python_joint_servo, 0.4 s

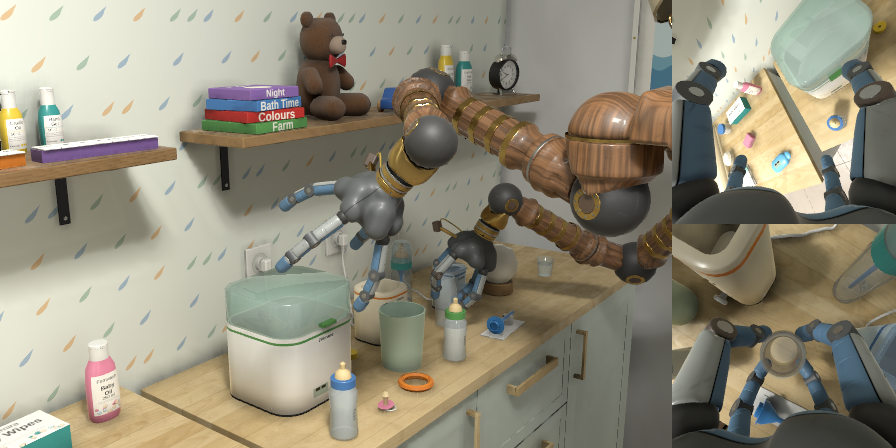R joints 31 46 -74 119 41 -94 159, 637 54 934, 35 34 -87, 2 -93 -36, 58, tips 0 -37 178, 35 0 178, 1 40 178, -42 0 178. L joints -5 109 76 145 -73 -103 -32, 394 614 1204, 64 27 -71, 32 -95 -7, 195, tips 0 110 179, 110 0 179, 0 -110 179, -110 0 179. Torso joints 316. Base. Camera -605 1354 1561, 77 -59 -24, -61 -79 -2
right.servo_j([0.547, 0.799, -1.284, 2.080, 0.714, -1.645, 2.779])
right.gripper.move(0.058)
right.move_thumb(0.000, -0.037, 0.178)
right.move_index(0.035, 0.000, 0.178)
right.move_middle(0.001, 0.040, 0.178)
right.move_ring(-0.042, 0.000, 0.178)
left.servo_j([-0.081, 1.908, 1.333, 2.526, -1.267, -1.800, -0.562])
left.gripper.move(0.195)
left.move_thumb(0.000, 0.110, 0.179)
left.move_index(0.110, 0.000, 0.179)
left.move_middle(0.000, -0.110, 0.179)
left.move_ring(-0.110, 0.000, 0.179)
torso.move(0.316)
base.move(0.000, 0.000, 0.000)

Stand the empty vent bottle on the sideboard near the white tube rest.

right.servo_j([0.545, 0.801, -1.284, 2.076, 0.717, -1.649, 2.779])
right.gripper.move(0.061)
right.move_thumb(0.000, -0.039, 0.178)
right.move_index(0.036, 0.000, 0.178)
right.move_middle(0.001, 0.041, 0.178)
right.move_ring(-0.043, 0.000, 0.178)
